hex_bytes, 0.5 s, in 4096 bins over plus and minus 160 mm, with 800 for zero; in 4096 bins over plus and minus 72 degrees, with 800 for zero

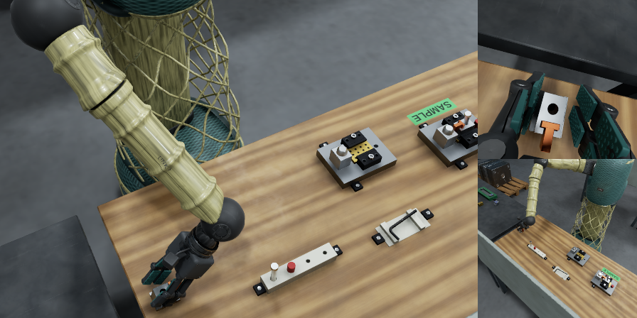R -169 1076 480, -59 75 -29, -43 1 90, 44. Base. Camera 1123, 0 79 61, 100 0 0

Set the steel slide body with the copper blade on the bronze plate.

81E7FE7C97F780080CFF2800800800
